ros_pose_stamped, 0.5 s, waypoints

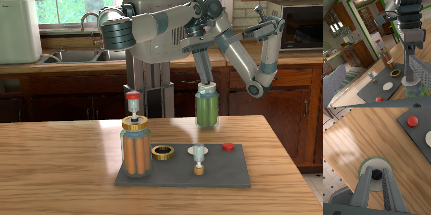R 475 -26 1103, 34 8 -94, 22 -97 0, 21. L 482 123 1244, 35 -93 -7, -90 -31 -31, 128. Base. Camera 1697 -822 1514, -85 42 -34, 45 89 -4
right_pose: {position: {x: 0.4746, y: -0.0262, z: 1.1030}, orientation: {x: -0.978, y: -0.110, z: -0.174, w: 0.021}}
right_gripper: {position: 0.0206}
left_pose: {position: {x: 0.4816, y: 0.1229, z: 1.2444}, orientation: {x: 0.527, y: -0.508, z: 0.614, w: 0.295}}
left_gripper: {position: 0.1280}
base: {forward: 0.0000, left: 0.0000, turn_left: 0.000}

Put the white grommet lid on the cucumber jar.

right_pose: {position: {x: 0.4750, y: -0.0257, z: 1.0978}, orientation: {x: -0.978, y: -0.110, z: -0.174, w: 0.021}}
right_gripper: {position: 0.0336}
left_pose: {position: {x: 0.4736, y: 0.1236, z: 1.2267}, orientation: {x: 0.539, y: -0.507, z: 0.602, w: 0.300}}
base: {forward: 0.0000, left: 0.0001, turn_left: 0.000}
